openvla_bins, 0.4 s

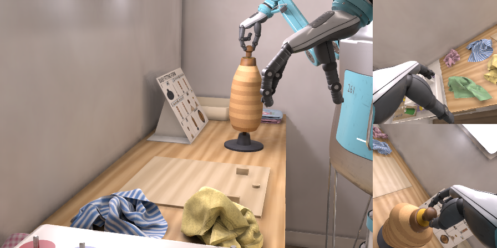R 242 -296 1703, -2 97 24, -100 0 -8, 10, tips 4 30 125, 27 65 125, 6 44 70. L 186 -43 703, -2 97 24, 99 -1 13, 96, tips 15 12 123, 21 -106 124, 4 -106 125. Base. Camera 1289, 2 -97 -24

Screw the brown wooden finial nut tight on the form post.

128 128 128 128 128 128 0 133 127 126 123 129 128 128 128 128 128 128 128 128 128 128 255 128 128 128 128 128 128 128 128 128 128 128 128
